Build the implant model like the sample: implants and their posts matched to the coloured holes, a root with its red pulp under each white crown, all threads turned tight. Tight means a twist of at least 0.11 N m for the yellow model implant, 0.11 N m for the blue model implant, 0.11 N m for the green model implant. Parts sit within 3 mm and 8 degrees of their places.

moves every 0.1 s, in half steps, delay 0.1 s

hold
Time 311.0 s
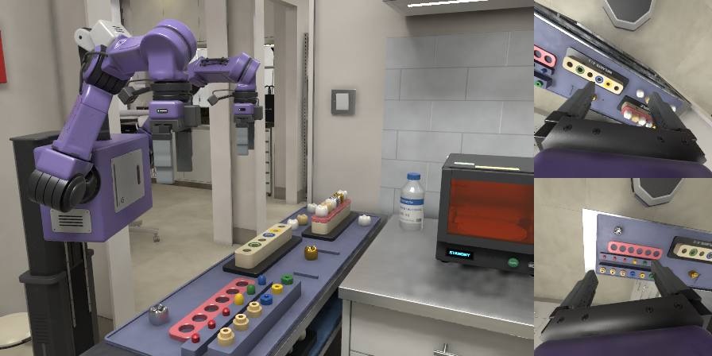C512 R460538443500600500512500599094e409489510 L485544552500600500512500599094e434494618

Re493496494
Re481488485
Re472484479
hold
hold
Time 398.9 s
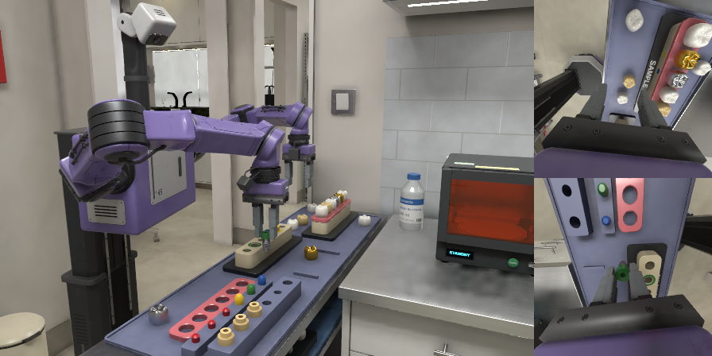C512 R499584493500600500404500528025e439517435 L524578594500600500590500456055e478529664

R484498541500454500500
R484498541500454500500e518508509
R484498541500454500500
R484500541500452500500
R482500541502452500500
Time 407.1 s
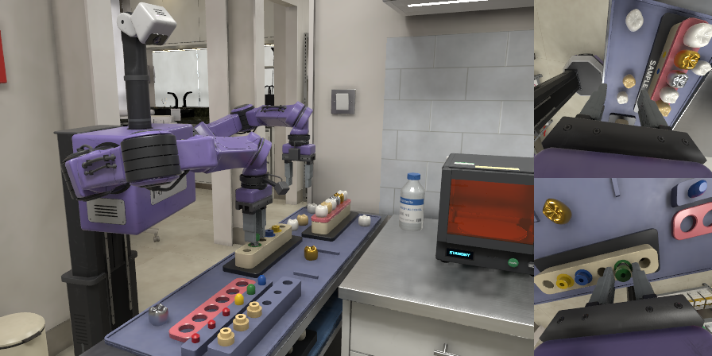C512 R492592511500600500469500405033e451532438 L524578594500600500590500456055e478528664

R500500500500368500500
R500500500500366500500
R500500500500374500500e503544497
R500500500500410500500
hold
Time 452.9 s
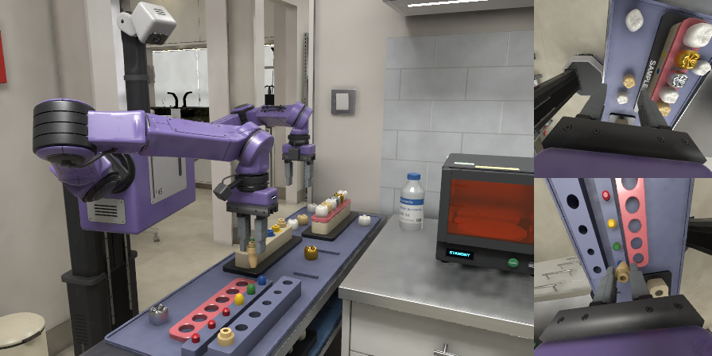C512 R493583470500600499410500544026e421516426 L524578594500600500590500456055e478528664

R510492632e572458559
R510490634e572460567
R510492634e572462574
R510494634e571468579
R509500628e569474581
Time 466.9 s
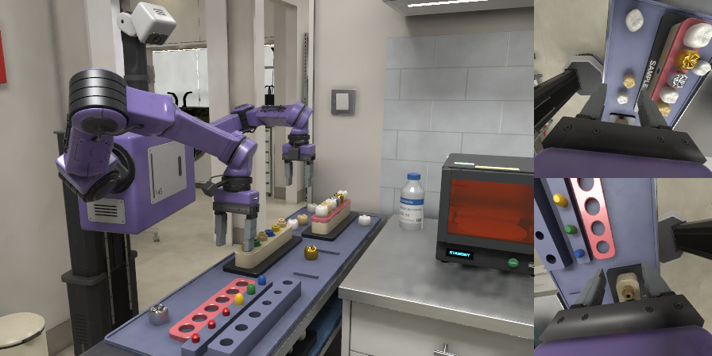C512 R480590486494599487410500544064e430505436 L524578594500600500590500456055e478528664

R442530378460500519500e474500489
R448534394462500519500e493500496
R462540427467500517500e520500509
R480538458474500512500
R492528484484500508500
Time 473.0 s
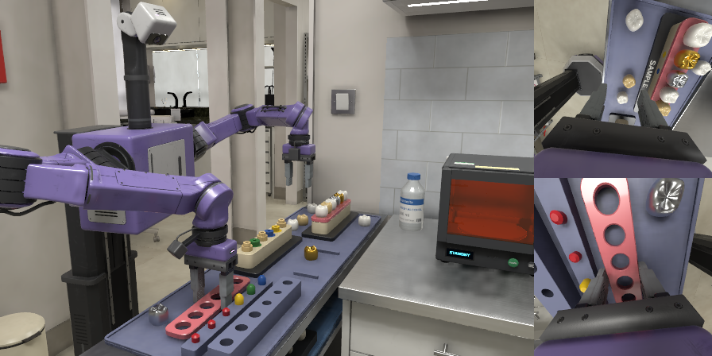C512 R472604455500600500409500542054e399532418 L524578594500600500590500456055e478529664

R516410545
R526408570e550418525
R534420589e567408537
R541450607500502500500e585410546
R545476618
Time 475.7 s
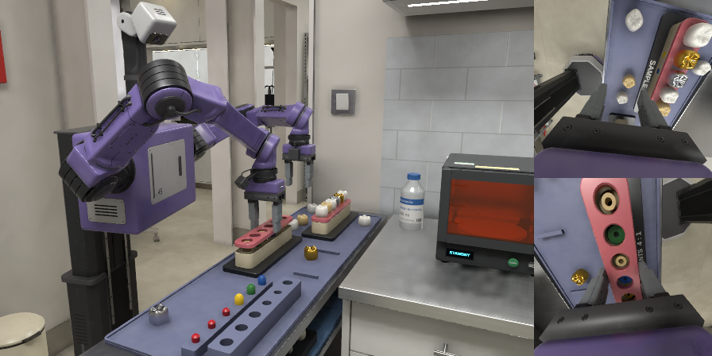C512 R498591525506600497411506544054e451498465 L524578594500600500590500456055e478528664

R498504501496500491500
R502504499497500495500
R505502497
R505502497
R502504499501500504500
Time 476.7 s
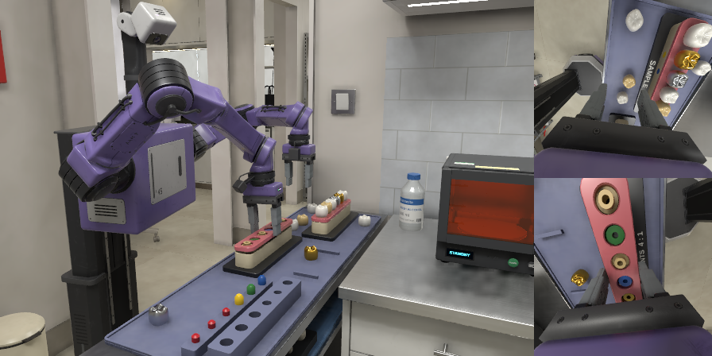C512 R499594524504600498411504544054e453502464 L524578594500600500590500456055e478529664

R498506501504500507500
hold
hold
hold
hold
R500502500500500500510
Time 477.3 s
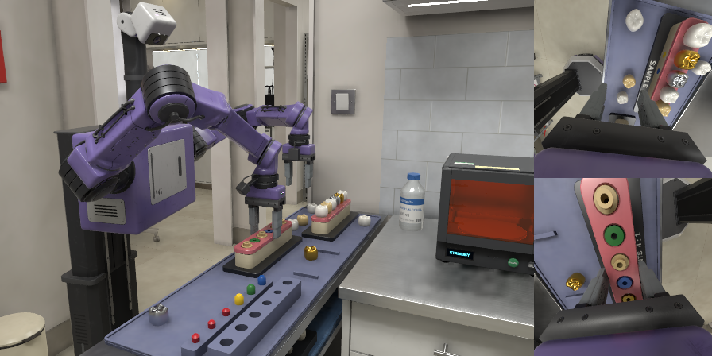C512 R498595525500600500411500545054e454503464 L524578594500600500590500456055e478529664

R500502500500500500508
hold
hold
R500498500
R500488500
R500470500
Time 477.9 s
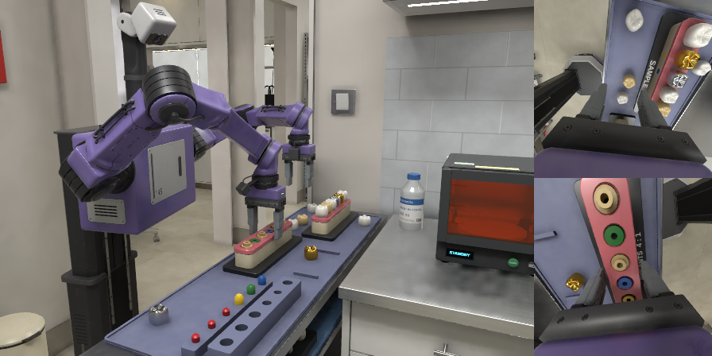C512 R498595525500600500411500545062e454503464 L524578594500600500590500456055e478529664

R500434500
R500404494
R494410457e452474459
R490440415500500500467e445492431
R487472379e438508408
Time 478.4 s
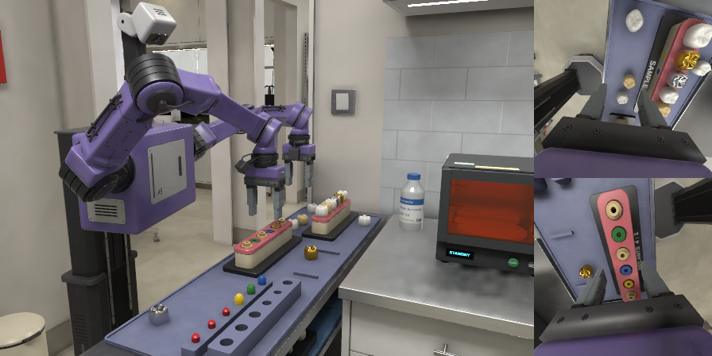C512 R498580521500600500411500545062e448498462 L524578594500600500590500456055e478528664

R487488363e432516407
R486496358e430524408
R485500360e427530414
R483506360e427538420
R485510360e429544429
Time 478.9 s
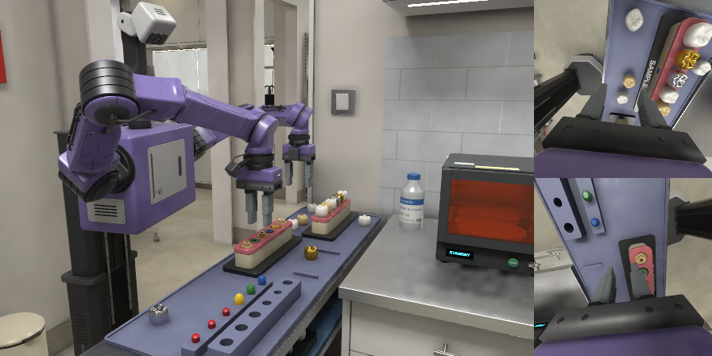C512 R495577489500600501411500545029e430503438 L524578594500600500590500456055e478529664

R486524365e435548437
R493540379e451552447
R506566425
R516586475
R520582509
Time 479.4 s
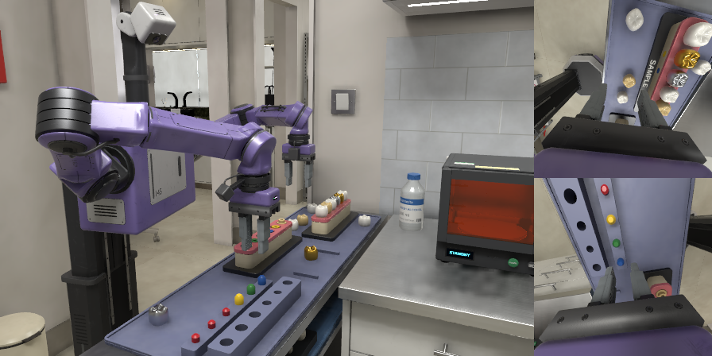C512 R494587468500600501411500545029e423513429 L524578593500600500590500456055e478529664

R518564519
R511536515
hold
hold
hold
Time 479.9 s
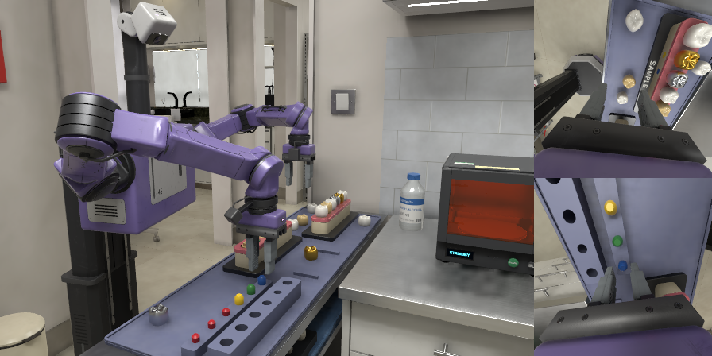C512 R497595471500600500411500545029e428514430 L524578594500600500590500456055e478529664

hold
hold
R500518500
R500536498
R500542498
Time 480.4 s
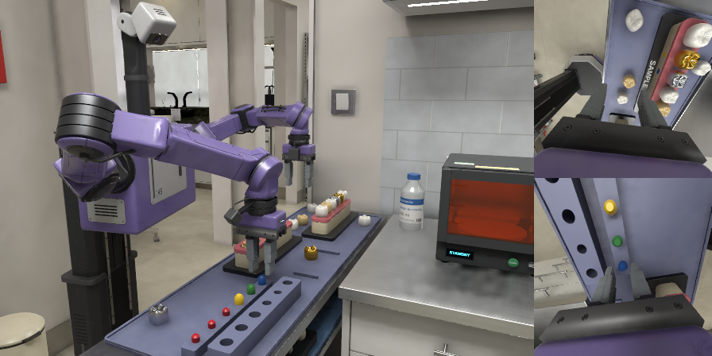C512 R497597471500600500411500545029e429514430 L524578594500600500590500456055e478528664

R500534498
R500520500
hold
hold
hold
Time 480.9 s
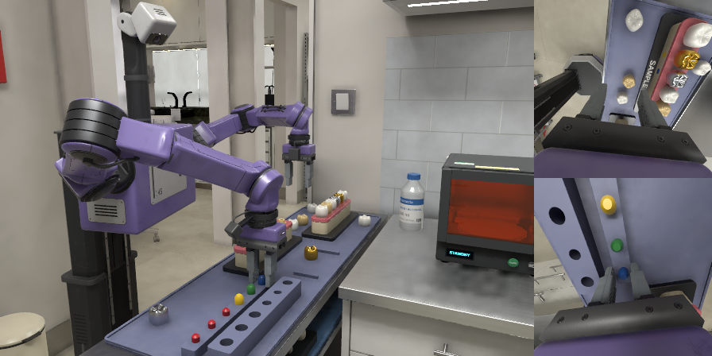C512 R497602471500600500411500545029e431516430 L524578594500600500590500456055e478528664

R500500500500500500471
hold
hold
hold
R500492500e497504497
R500476500
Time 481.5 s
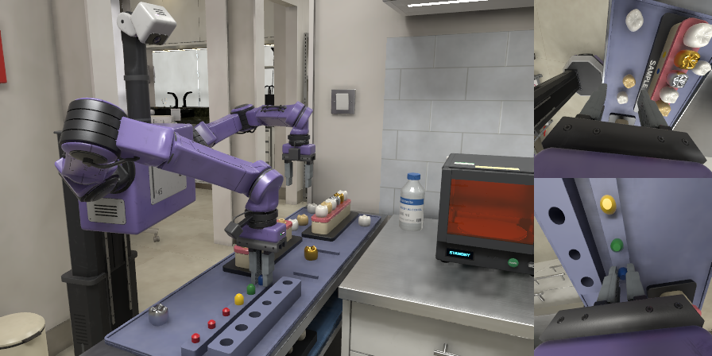C512 R497603471500600500411500545017e431516430 L524578594500600500590500456055e478529664

R500460516
R503444546
R505442578
R507448603e541458549
R508456615e550462556
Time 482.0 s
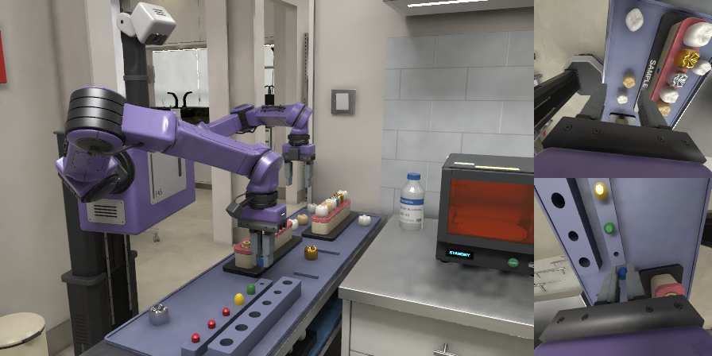C512 R497593479500600500411500545017e431512433 L524578594500600500590500456055e478529664

R509462620
R509468620
R509472622
R509480624e553478579
R508490626e552486581
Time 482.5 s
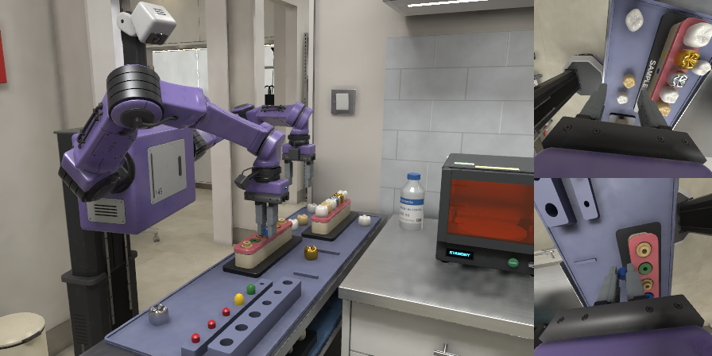C512 R500585505500600499411500545017e443503447 L524578594500600500590500456055e478528664

R509498620e550494580
R508504609e544498579
R507512586
R503522554
R502522527
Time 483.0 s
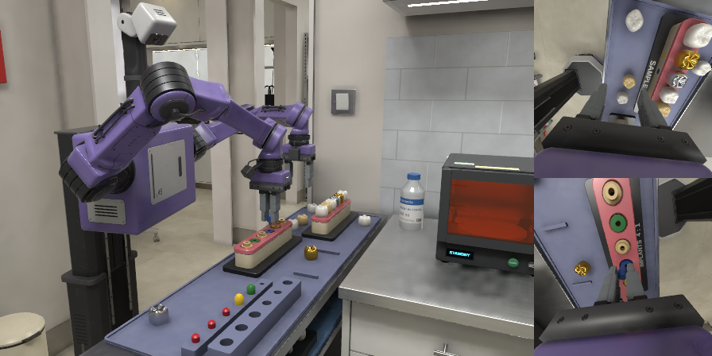C512 R501586529499600500411500545017e454502467 L524578594500600500590500456055e478529664

hold
R502506500
R500502500
hold
hold
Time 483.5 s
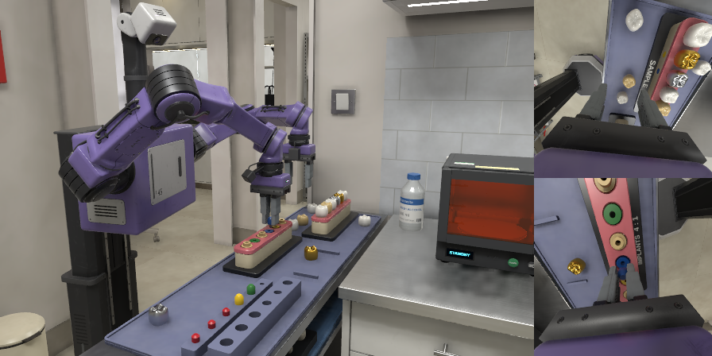C512 R502588531500600500411500545017e455502468 L524578594500600500590500456055e478529664

hold
hold
R496504493
R491508487
R491514487
R496520493
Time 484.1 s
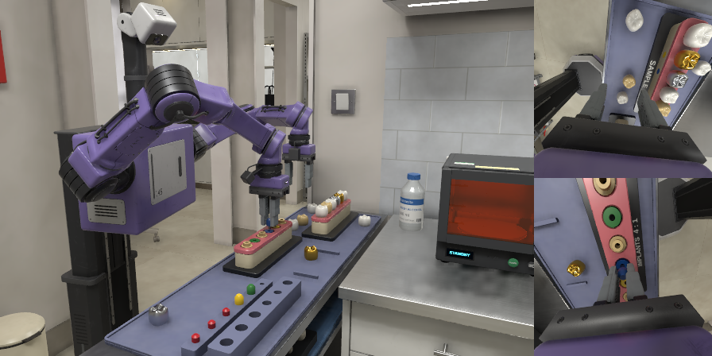C512 R501590529500600500411500545017e455502466 L524578594500600500590500456055e478529664

R499520498
R500518500
hold
hold
hold
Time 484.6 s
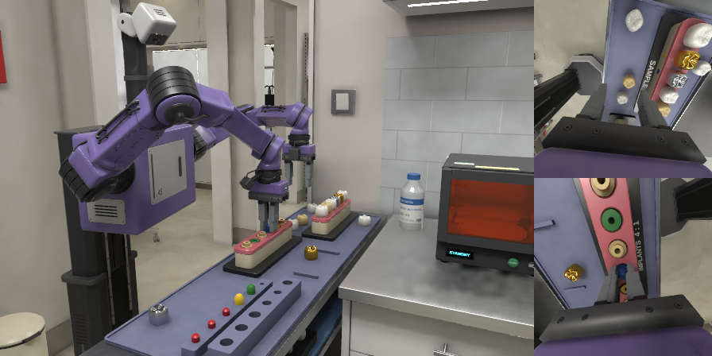C512 R500593529500600500411500545017e456503467 L524578594500600500590500456055e478529664

R500502500500500500511
hold
hold
hold
R500488500
R500466498
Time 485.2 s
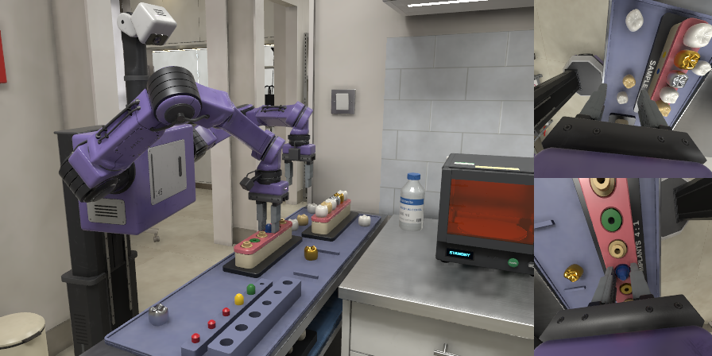C512 R500593529500600500411500545028e456503467 L524578594500600500590500456055e478529664

R497454481e479486476
R492458449e468488453
R486474416e458496430
R484490391e448502417
R482502380e444512412
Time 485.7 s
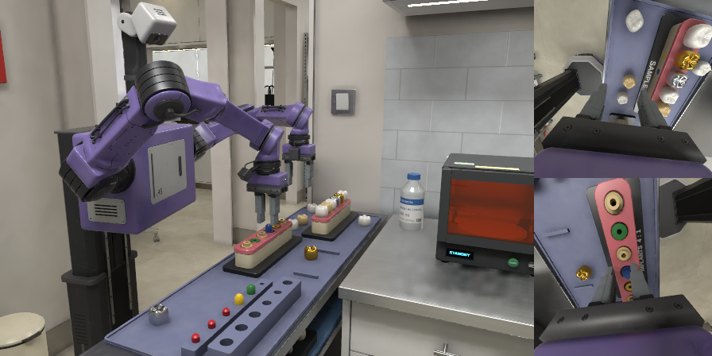C512 R499586522500600500411500545028e451501460 L524578594500600500590500456055e478529664

R481508376e439518413
R481510376e436522416
R481510376e433526422
R481510376e430530425
R481512376e429536431
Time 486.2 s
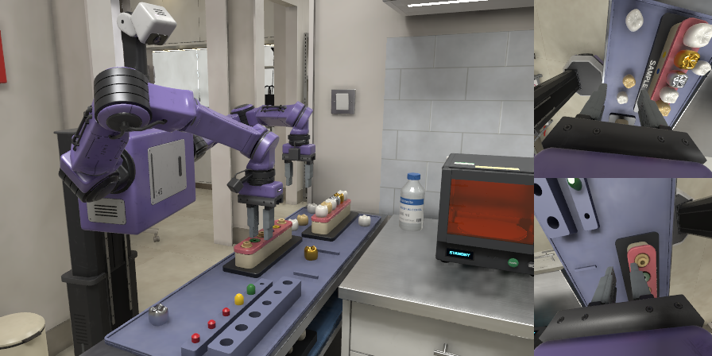C512 R496587496500600501411500545028e437505441 L524578594500600500590500456055e478529664

R479512375e427540437
R482510374e426542442
R484514383e434544451
R489522396
R494532426
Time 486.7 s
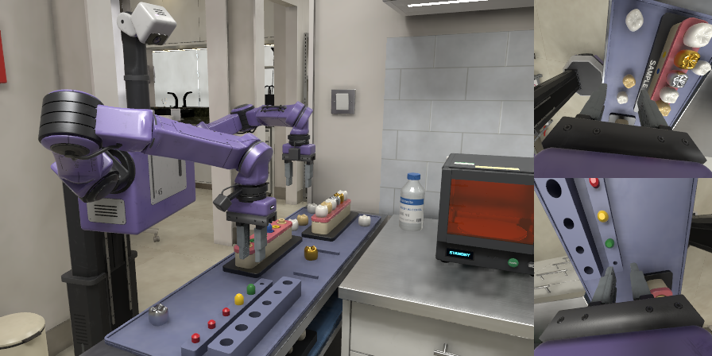C512 R491589469500600501411500545028e421514427 L524578594500600500590500456055e478529664

R501536461
R505530489
R506518501
hold
hold
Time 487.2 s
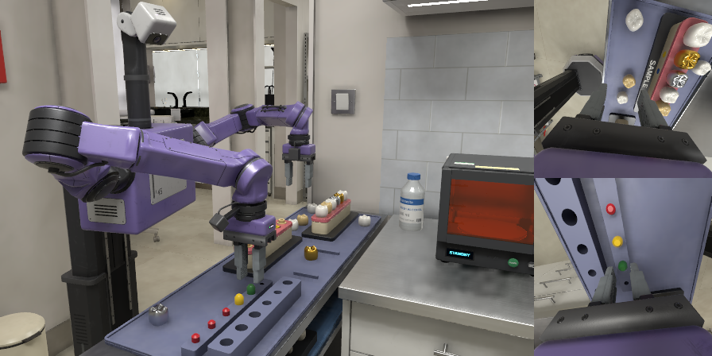C512 R491596460500600500411500545028e419518424 L524578594500600500590500456055e478528664

hold
hold
hold
hold
R498518500
R498534500
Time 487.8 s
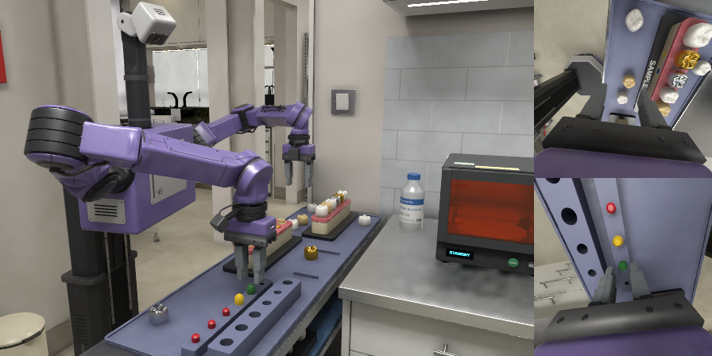C512 R491596460500600500411500545028e419518424 L524578594500600500590500456055e478528664

R498542500
R500534498
R500520500
R500508500
hold
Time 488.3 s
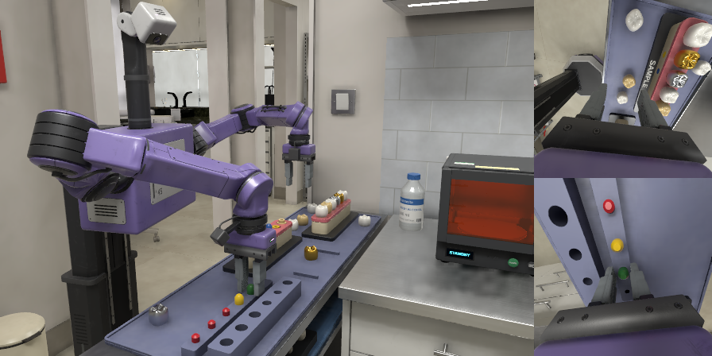C512 R491602460500600500411500545028e421520424 L524578594500600500590500456055e478528664

hold
R500500500500498500472
hold
hold
hold
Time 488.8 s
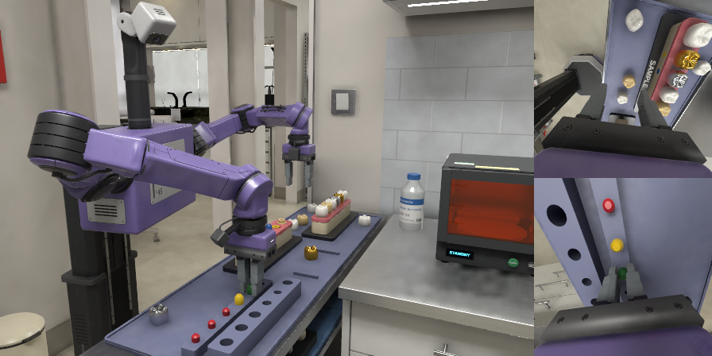C512 R491603460500600500410500544017e421520424 L524578594500600500590500456055e478528664

R500492500
R500476500
R500458516
R500444549e509472515
R502442585e526460527
R502448610e544452540
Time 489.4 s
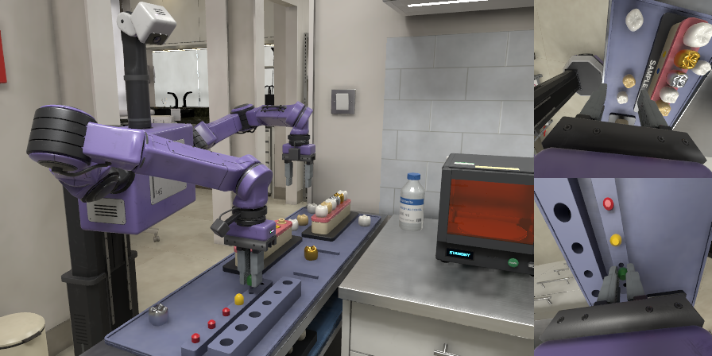C512 R491595464500600500410500544017e422516426 L524578594500600500590500456055e478528664

R503454620e552446550
R502458626e554446557
R501464628e556450563
R501474628e559456570
R502486626e560466573
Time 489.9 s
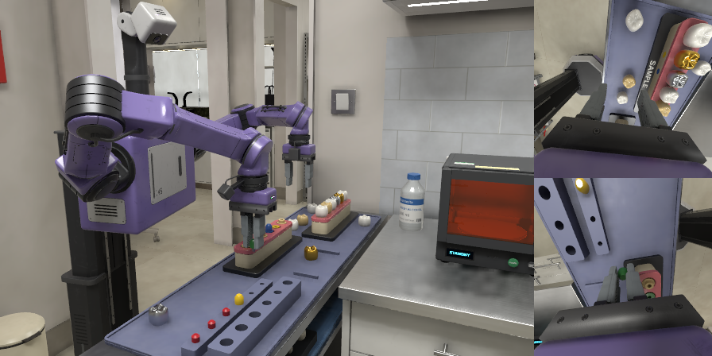C512 R492586488500600499410500544017e431506436 L524578594500600500590500456055e478528664

R503498620e560474573
R503510597e551486560
R503522565
R501524531
R500516510
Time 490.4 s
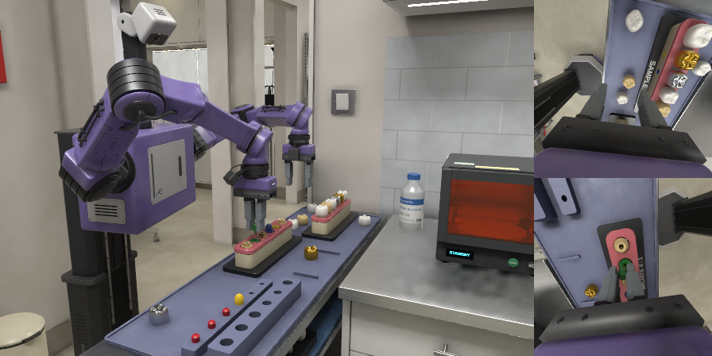C512 R492587512500600499410500544017e444501451 L524578594500600500590500456055e478529664

hold
R500502500
hold
hold
hold
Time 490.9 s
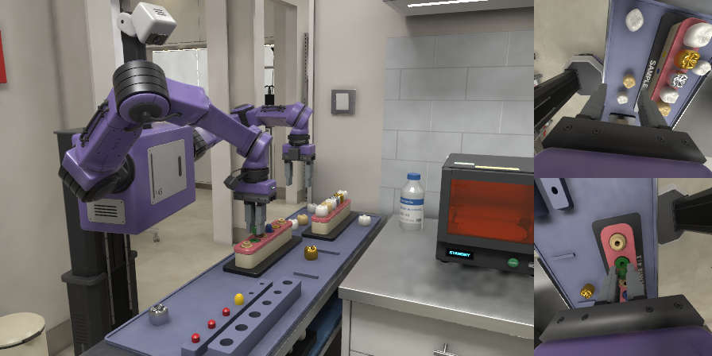C512 R492588513500600500410500544017e445501452 L524578594500600500590500456055e478529664

hold
R498502493
R495508488
R495514488
R496520493
R499520498
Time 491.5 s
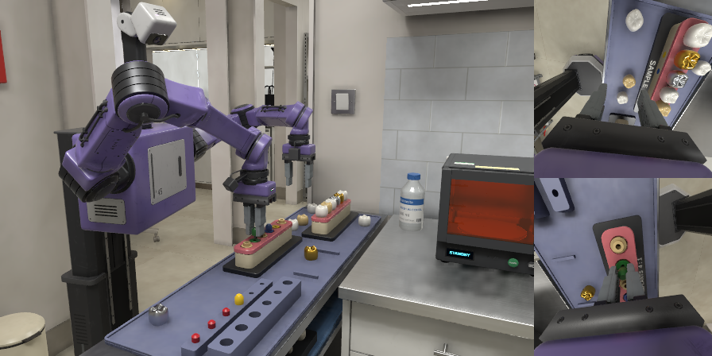C512 R492590511500600500410500544017e444502451 L524578594500600500590500456055e478529664

R500516500
R500510500
hold
hold
hold
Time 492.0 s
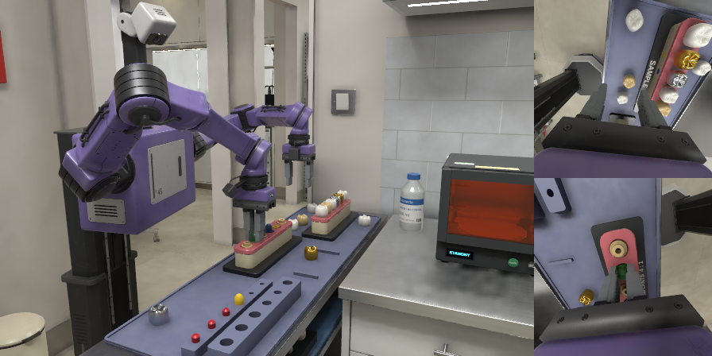C512 R492593511500600500410500544017e445503451 L524578594500600500590500456055e478529664

R500502500500500500511
hold
hold
hold
R500496500
R500478500
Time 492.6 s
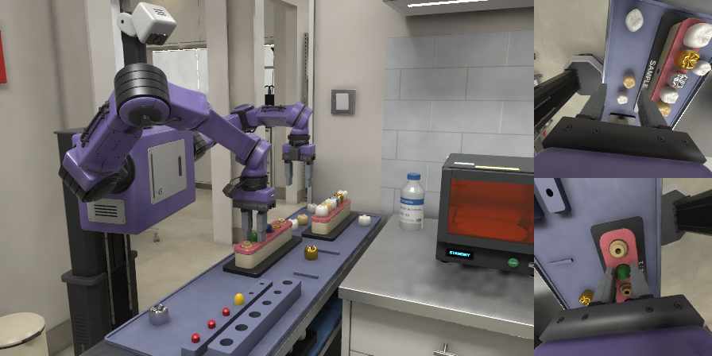C512 R492593511500600500410500544028e445503451 L524578594500600500590500456055e478529664

R500460494
R497454464e464494470
R493464428e447506446
R487484396e436520426
R485500379e429530423
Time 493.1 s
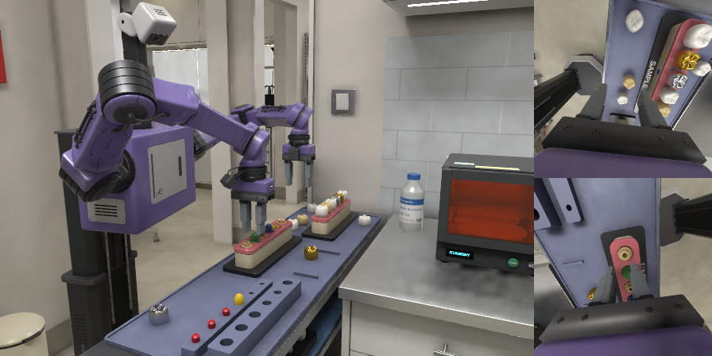C512 R491586504500600500410500544028e440502446 L524578594500600500590500456055e478529664

R485508371e424538424
R485512371e423544429
R485512371e421550435
R483514370e420554441
R483512368e424556450
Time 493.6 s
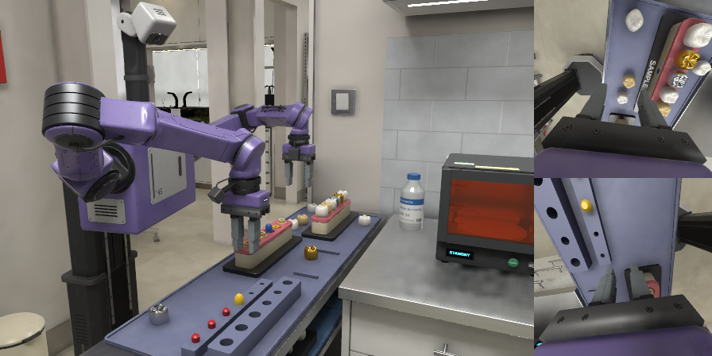C512 R488587474500600501410500544028e420513428 L524578594500600500590500456055e478529664

R485514371e428556457
R488520382
R494528400
R499534436
R505536472
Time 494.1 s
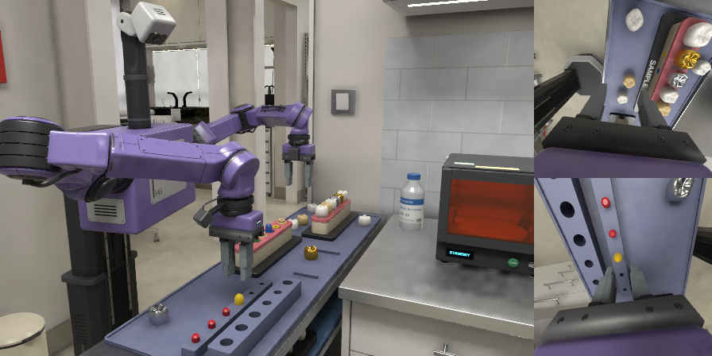C512 R485591451500600501410500544028e409522421 L524578594500600500590500456055e478528664

R505526495
hold
R502504500
hold
hold
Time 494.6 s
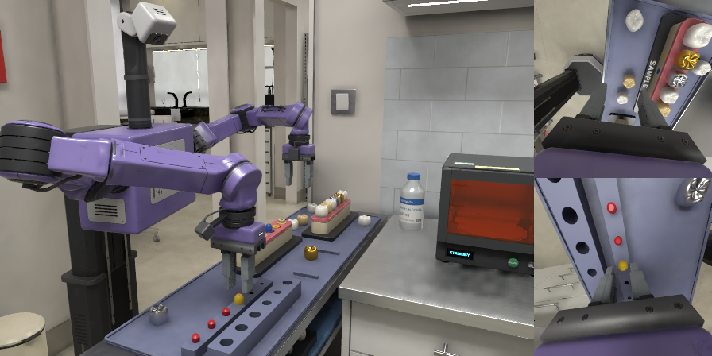C512 R486595449500600500410500544028e409524421 L524578594500600500590500456055e478528664

hold
hold
R500518500500502500500
R498534500
R498540500
R500534500
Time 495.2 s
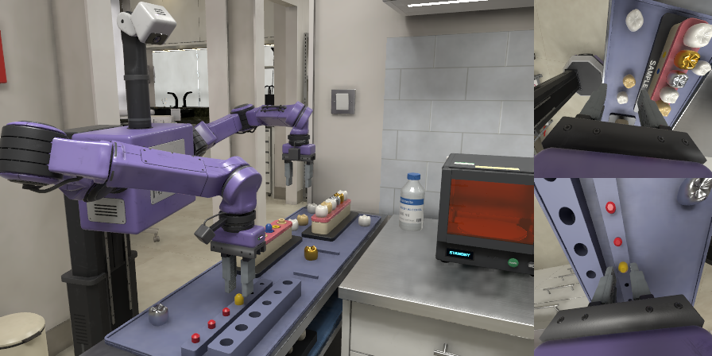C512 R486598449500600500411500545028e410524421 L524578594500600500590500456055e478528664

R500520500
hold
hold
hold
R500500500500500500472
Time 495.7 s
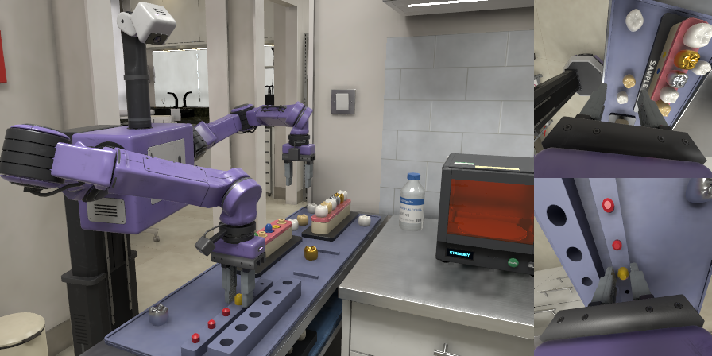C512 R486602449500600500411500545028e411525420 L524578594500600500590500456055e478528664

hold
hold
hold
R498492500
R498478500
R503460519
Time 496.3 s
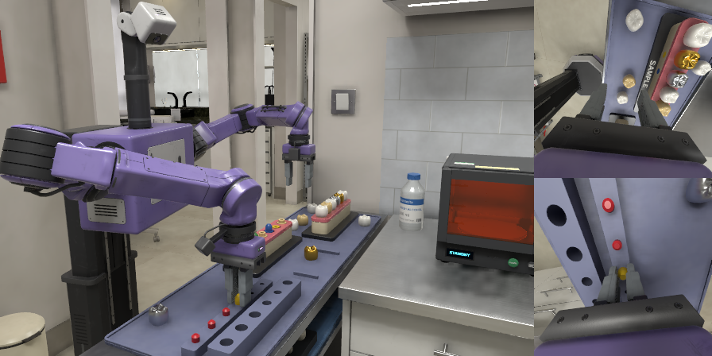C512 R486602449500600500411500545017e410525420 L524578594500600500590500456055e478528664

R511448554e523470514
R521446592
R526454618
R529462631
R528468635e581442557
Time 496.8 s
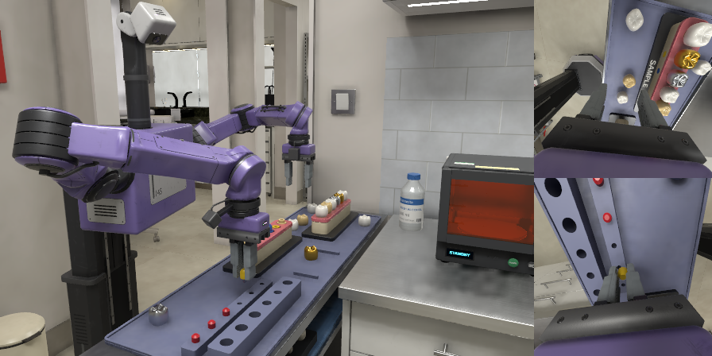C512 R489592465500600499411500545017e420514427 L524578594500600500590500456055e478528664

R528468635e579450563
R528468635
R528468635
R530470637
R530476637e573470588
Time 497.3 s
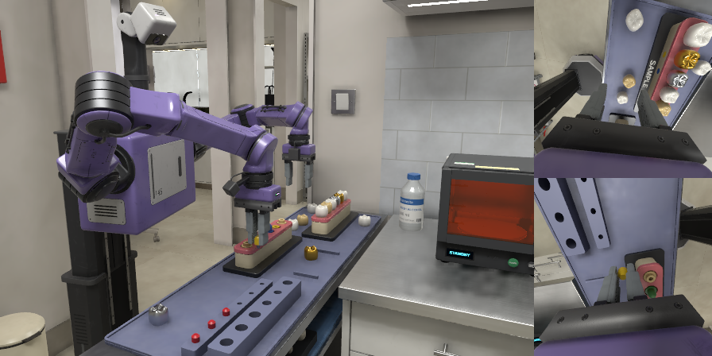C512 R495585491500600499411500545017e434505439 L524578594500600500590500456055e478529664

R529482639e572480592
R530490637e569490595
R529498639e565496603
R531506633e559504603
R528514627e554512600
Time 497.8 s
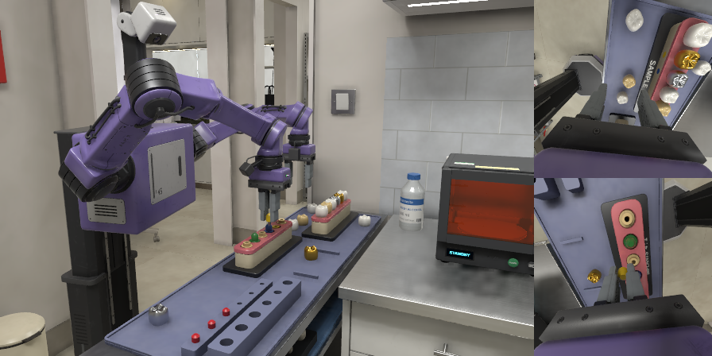C512 R502582520499600499411500545017e450500460 L524578594500600500590500456055e478528664

R523524598e542518578
R514534561
R507532529
R502522507
R502508500
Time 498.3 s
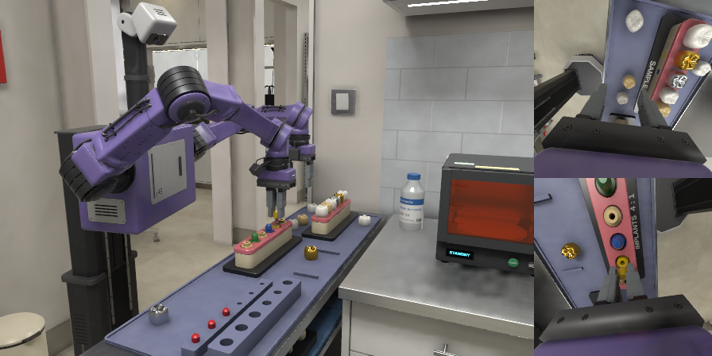C512 R506588540499600500411500545017e459504477 L524578594500600500590500456055e478529664

hold
hold
hold
R496504491
R494508484
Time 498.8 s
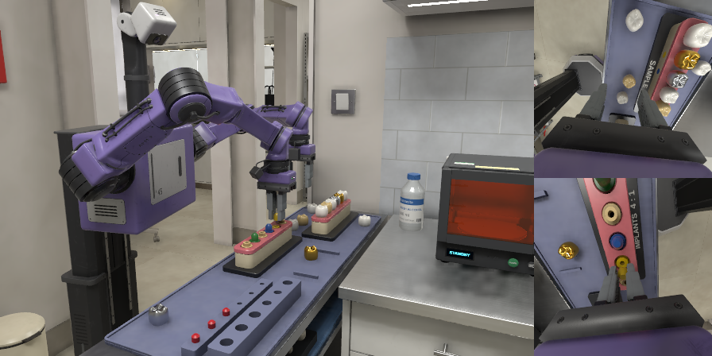C512 R506588540500600500411500545017e459504476 L524578594500600500590500456055e478529664

R493516486
R496520493
R499520498
R500518500
hold
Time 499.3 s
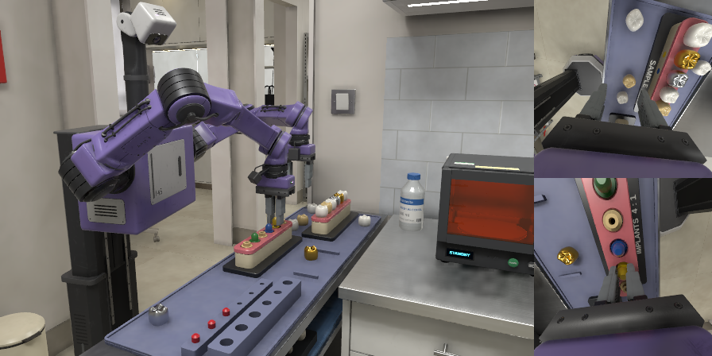C512 R505591538500600500411500545017e459504475 L524578594500600500590500456055e478529664

hold
R500502498
hold
hold
R500502500500500500511
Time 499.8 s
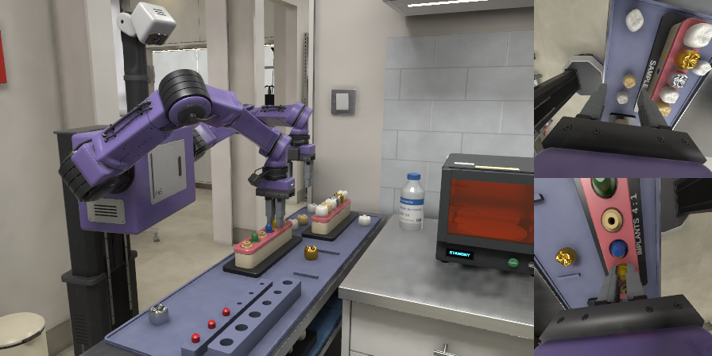C512 R505592538500600500411500545017e460505475 L524578594500600500590500456055e478529664

hold
hold
R500500500
R500488500
R500468500
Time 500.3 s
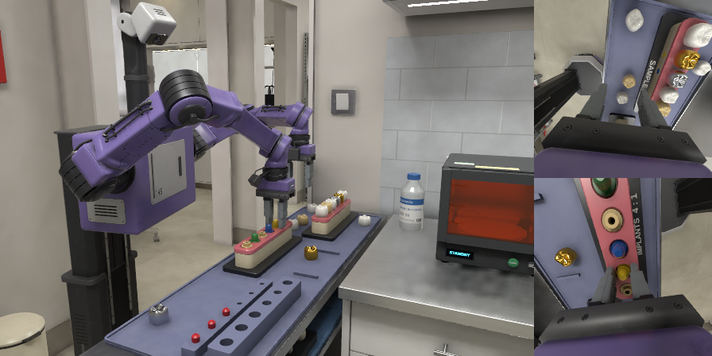C512 R505593538500600500411500545028e460505475 L524578594500600500590500456055e478529664

R495454480e480482474
R485454445e468480447
R476466407500500500497e455482417
R470484379e444488402
R467496368e437498396
